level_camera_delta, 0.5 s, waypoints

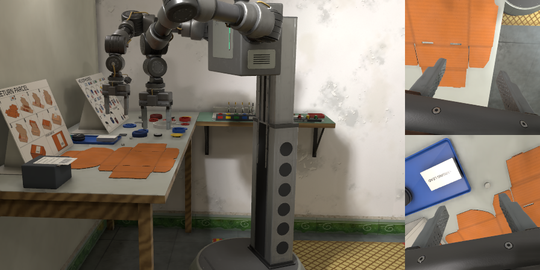R -371 315 1868, -1 100 -1, 97 1 -25, 76. L -162 306 1521, 1 100 -1, 97 -2 -24, 76. Base. Camera 459, 0 22 98, 100 0 0

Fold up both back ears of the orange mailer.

R528529453500405502500 L414526467500405500500 B500500500
